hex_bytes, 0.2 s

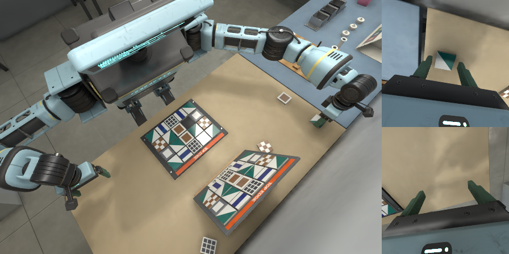R -398 685 113, 0 100 0, -83 0 -55, 105. L 499 743 375, 0 100 0, -75 0 -66, 62. Base. Camera 774, -6 90 43, 100 7 0

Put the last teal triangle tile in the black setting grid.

8008008008008008000C57FF80086D8008008006FC800800800
